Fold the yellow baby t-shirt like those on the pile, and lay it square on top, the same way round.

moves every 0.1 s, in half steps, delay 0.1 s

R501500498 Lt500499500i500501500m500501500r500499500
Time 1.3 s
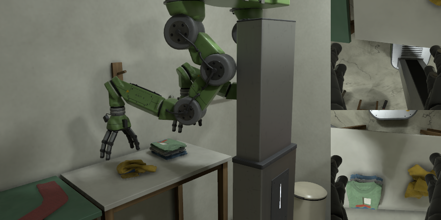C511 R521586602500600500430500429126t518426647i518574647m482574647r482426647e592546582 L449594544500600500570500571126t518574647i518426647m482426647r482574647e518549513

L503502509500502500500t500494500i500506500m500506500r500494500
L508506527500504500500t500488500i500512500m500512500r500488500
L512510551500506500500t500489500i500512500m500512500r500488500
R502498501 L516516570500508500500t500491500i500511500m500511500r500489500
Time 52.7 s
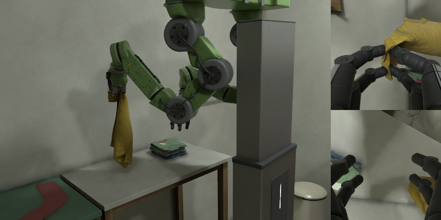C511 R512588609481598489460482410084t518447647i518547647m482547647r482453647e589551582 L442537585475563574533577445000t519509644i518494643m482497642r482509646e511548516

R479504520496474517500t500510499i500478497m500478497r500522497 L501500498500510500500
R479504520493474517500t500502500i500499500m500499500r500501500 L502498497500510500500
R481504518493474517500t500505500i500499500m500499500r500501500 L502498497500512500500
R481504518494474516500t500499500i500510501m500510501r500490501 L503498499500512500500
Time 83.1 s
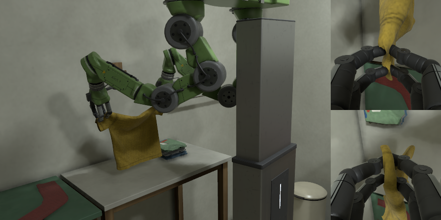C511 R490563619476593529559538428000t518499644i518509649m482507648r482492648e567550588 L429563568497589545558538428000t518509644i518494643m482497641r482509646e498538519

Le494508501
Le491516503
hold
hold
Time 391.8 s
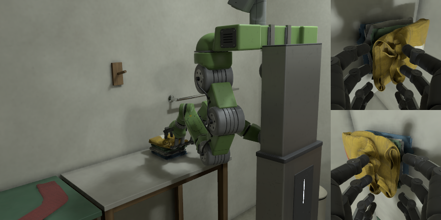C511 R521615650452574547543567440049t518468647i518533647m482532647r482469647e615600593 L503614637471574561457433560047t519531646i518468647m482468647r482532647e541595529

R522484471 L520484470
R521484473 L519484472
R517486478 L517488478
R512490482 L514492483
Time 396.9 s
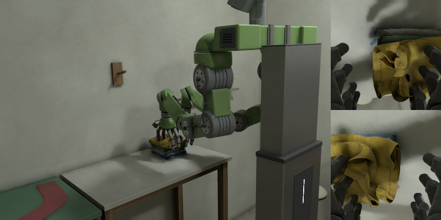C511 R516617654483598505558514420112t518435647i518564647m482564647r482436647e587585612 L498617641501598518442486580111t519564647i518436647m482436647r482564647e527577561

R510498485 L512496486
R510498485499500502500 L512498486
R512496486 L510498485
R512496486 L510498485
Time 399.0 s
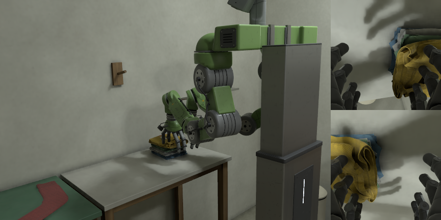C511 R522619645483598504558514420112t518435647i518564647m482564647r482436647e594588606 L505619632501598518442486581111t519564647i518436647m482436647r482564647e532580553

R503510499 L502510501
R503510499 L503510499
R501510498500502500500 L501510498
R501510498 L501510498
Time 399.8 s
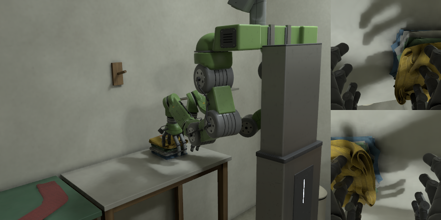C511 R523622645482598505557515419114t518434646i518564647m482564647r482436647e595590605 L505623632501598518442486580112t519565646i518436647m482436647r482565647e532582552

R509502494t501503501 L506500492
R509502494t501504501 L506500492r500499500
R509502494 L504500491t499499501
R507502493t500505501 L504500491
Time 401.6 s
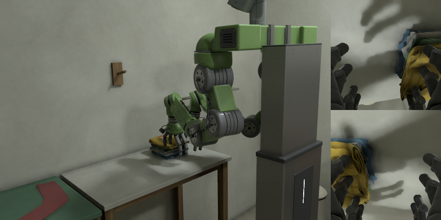C511 R526621642482598505557514419108t518440647i518564647m482564647r482436647e598590603 L507621628501598518442486581110t519563646i518436647m482436647r482564646e533581548

R501468498 L503468499
R503464499 L501466498
R501464498 L501464498
R500464500 L501464498
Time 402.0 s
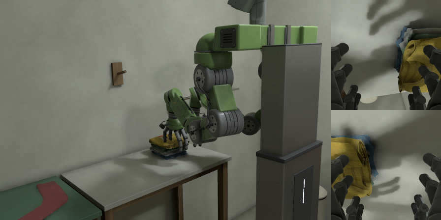C511 R526615642483598505557514419111t518437647i518564647m482564647r482436647e597587604 L507615628501598518442486581111t519564646i518436647m482436647r482564646e533578549

R500466500 L501466498
R501478498e500476500 L501480498e498492503
Le497502508
hold
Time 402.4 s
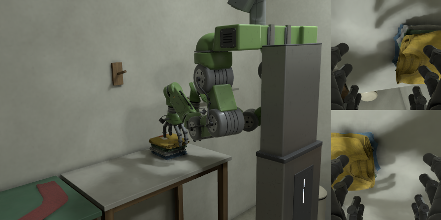C511 R526608642483598505557514419111t518437647i518564647m482564647r482436647e596582605 L507609628501598518442486581111t519564646i518436647m482436647r482564646e533575550

hold
R494496508 L494496508498500499500
R488496518499500497500 L488494518
R477496531498500496500 L481494533497498498500
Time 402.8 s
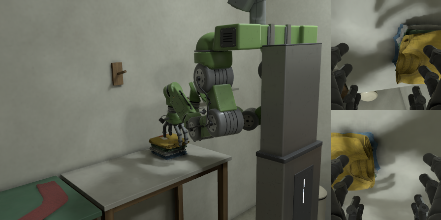C511 R526608643483598505557514419111t518437647i518564647m482564647r482436647e596581605 L506608629501598517442487581111t519564646i518436647m482436647r482564646e532575551

R472494539497500498500 L475496541495498497500
R470494542495498497500 L470494545495500497500
R470494542495498497500 L470492545497500498500
R468492541497500498500 L473492544497500498500
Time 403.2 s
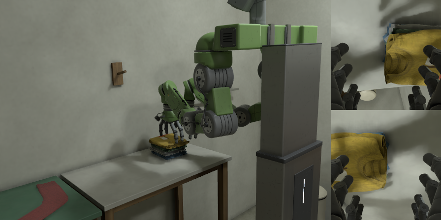C511 R520607650486599502558510419111t518437647i518564647m482564647r482436647e588577611 L501608637504599514442491581111t519564646i518436647m482436647r482564646e527571561

R469492539497500498500 L474492543497500498500
R473496537497500498500 L475494541498500496500
R476502537497500498500 L476500537498500496500
R477506535497500498500 L477506535497500498500
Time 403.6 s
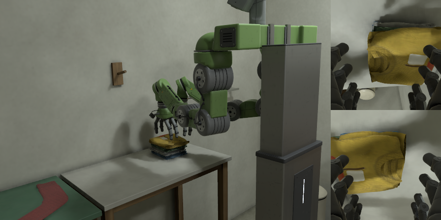C511 R513606659488599498559505419111t518437647i518564647m482564647r482436647e579572619 L495606646506599510441495581111t519564646i518436647m482436647r482564646e522566572

R479508532494500498500 L479510532497500498500
R483514525497500498500 L483514525497500498500
R489518517498500499500 L489518517
R494524508 L494522508500500500500
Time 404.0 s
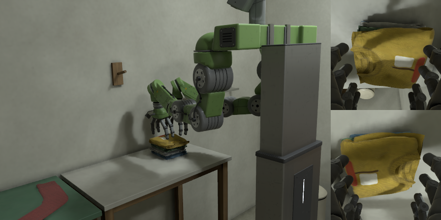C511 R509609666491599494559501419111t518437647i518564647m482564647r482436647e573569625 L490609653509599507441500581111t519564646i518436647m482436647r482564646e517563580

R499526502 L499526502
R501524498 L501524498
R501516498 L501516498
R501508498 L501508498
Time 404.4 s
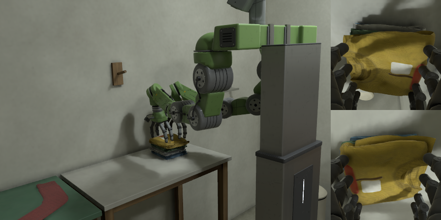C511 R507614668491599494559500419111t518437647i518564647m482564647r482436647e573572626 L489614655509599506441500581111t519564646i518436647m482436647r482564646e516565582

hold
hold
hold
R504500498
R503504499 L501504498
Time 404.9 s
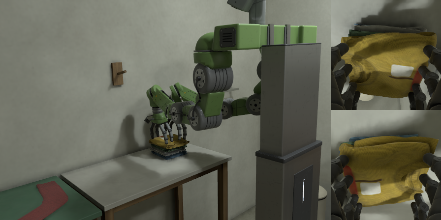C511 R507616668491599494559501419111t518437647i518564647m482564647r482436647e573572626 L489615655509599507441500581111t519564646i518436647m482436647r482564646e516565581

R501508498 L501508498
R501510498 L501510498
R501510498 L501510498
R501510498t500499500 L504510498
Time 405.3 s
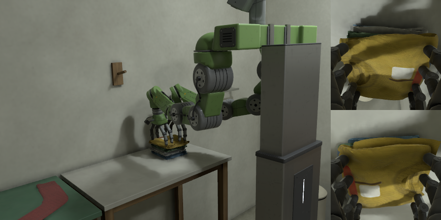C511 R507618668491599494559501419111t518437647i518564647m482564647r482436647e573573626 L489617655509599507441500581111t519564646i518436647m482436647r482564646e516566581

R501510498t500499499 L504510498
R502510497 L501510498
R502512497t500499499 L501510498
R501512498 L501510498
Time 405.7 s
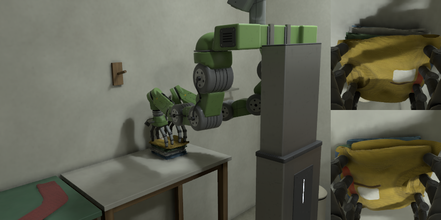C511 R507619668490599494559501419112t518436646i518564647m482564647r482436647e573574625 L489620655509599507442500581111t519564646i518436647m482436647r482564646e517567581

L501508498
R501506498r500501499
hold
Li500500499
R500500500500500500500 L500500500500500500500
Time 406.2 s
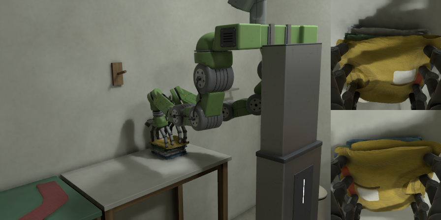C511 R507620668490599495559501419113t518436646i518564646m482564647r482436646e573575625 L489620655508599507441499581111t519564646i518436647m482436647r482564646e517568581

hold
Rt500500501r500500501 Lt500501501
hold
hold
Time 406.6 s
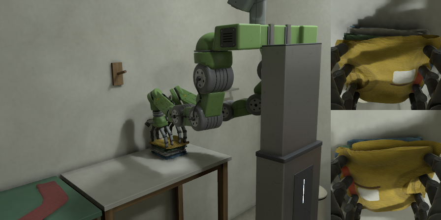C511 R507620668490599495559502419113t518436646i518565646m482564647r482436646e573575625 L489620655508599508441498581111t519564647i518436646m482436647r482564646e517568581

hold
hold
Lt499501499
hold
hold
Ri500499501
Lt500501500
hold
Lt501502500
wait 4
Lt500501499
Ri500498500
Rt500500499
R501500498 L501498498
R502496497 L501494498t500500501
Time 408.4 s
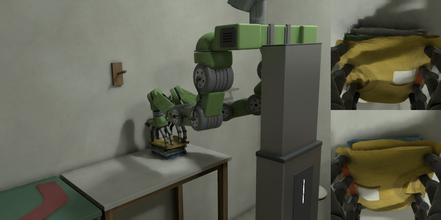C511 R507620668490599495559502419112t518436647i518564647m482564647r482436647e573575625 L489620655508599508441498581112t518565646i518436646m482436647r482564646e517568581

R502490497i500499500 L501488498498500499500
R502484497497500501500 L502482497
R502480497 L502480497498500499500
R502478497498500499500t500499501i500502500m500501500r500499500 L502480497i500499501m500499500r500501500
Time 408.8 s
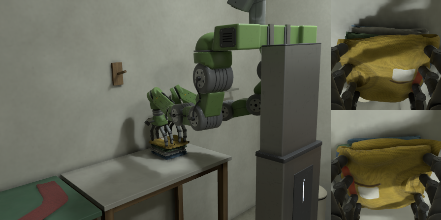C511 R507618668490599494559501419112t518436646i518563647m482564647r482436647e573574625 L489618655509599507441499581112t518565647i518436646m482436647r482564646e517567581

R503474495t500496501i500506500m500505500r500495500 L503474495t500504500i500495501m500495500r500505500
R504468493 L506468492
R507462490502500501500t500497500i500503500r500497500 L507462490502502501500
R509456487503502502500t500499500r500501500 L509456487503502502500i500501500m500500499
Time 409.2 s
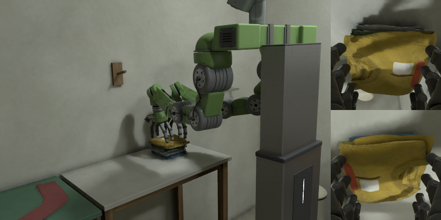C511 R508613667491599493559500419120t518432647i518568647m482568647r482432647e573571626 L490613654509599507441500581120t519568647i518432647m482432647r482568646e517564581

R515454481506500506500t500495500i500505500m500505500r500495500 L513454480505500503500t500505500i500495500m500495500r500505500
R521458476509500508500t500495500 L519458472508498506500t500505500
R530464469513498509500 L524464463513500509500r500504500
R539468463517498511500m500501500 L530468455517500511500
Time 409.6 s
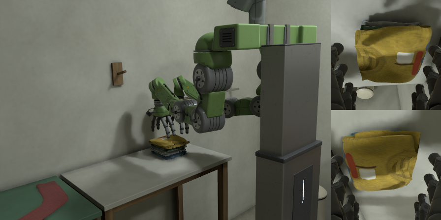C511 R510604664487599498558506419126t518427647i518573646m482573647r482427647e577571622 L492604651506599511441495581126t519573647i518427647m482427646r482573646e520563576

R541470460518498512500 L532470449517498514500
R541472460518500512500 L533472447517498514500
R541472460518500512500 L532472449517500514500
R540474462517498514500 L530474451517500514500
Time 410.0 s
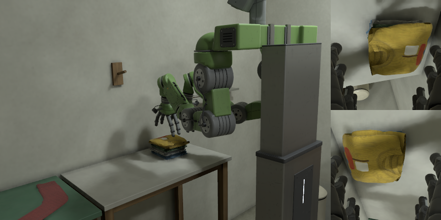C511 R518597656477597511558522421126t518426647i518574647m482574647r482426647e587576612 L498597641496597524442478579126t519574647i518426647m482426647r482574646e527570561

R540474462517498514500 L530474451518498512500
R543474461518500512500 L532474452518498512500
R541472460518500512500 L530474451517500514500
R540472462518498512500 L532474449517500514500
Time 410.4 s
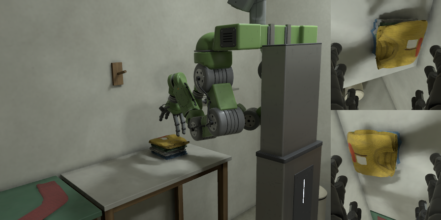C511 R527592648467592524555539426126t518426647i518574647m482574647r482426647e599582603 L504591631487592538444462574126t519574647i518426647m482426647r482574646e535576547

R534478467515498510500 L526478457516498513500
R527484474512500508500 L521484468511500509500
R516492484507500504500 L512490482507500504500
hold
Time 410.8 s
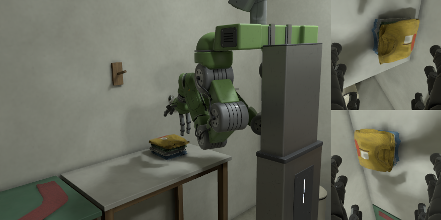C511 R534586642460585534552552432126t518426647i518574647m482574647r482426647e609586596 L510586622478585548449448568126t519574647i518426647m482426647r482574646e539581534

hold
hold
hold
hold
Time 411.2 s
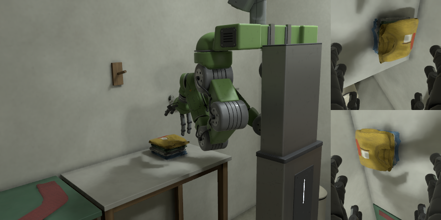C511 R534586641459585535552553432126t518426647i518574647m482574647r482426647e610586596 L510586622478584549449447568126t519574647i518426647m482426647r482574646e540581533

hold
hold
hold
hold
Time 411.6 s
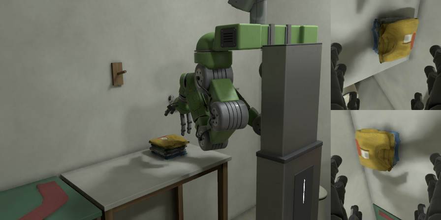C511 R534586641459585535552552432126t518426647i518574647m482574647r482426647e610586596 L510586622478585549449447568126t519574647i518426647m482426647r482574646e540581533

hold
hold
hold
hold
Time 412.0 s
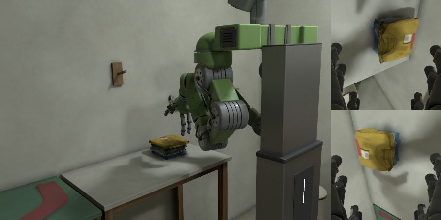C511 R534586641459585535552552432126t518426647i518574647m482574647r482426647e610586596 L510586622478585549449448568126t519574647i518426647m482426647r482574646e540581533

hold
hold
hold
hold
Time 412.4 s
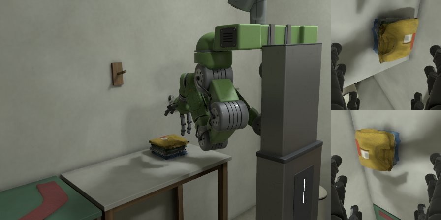C511 R534586641459585535552552432126t518426647i518574647m482574647r482426647e610586596 L510586622478585549449447568126t519574647i518426647m482426647r482574646e540581533

done
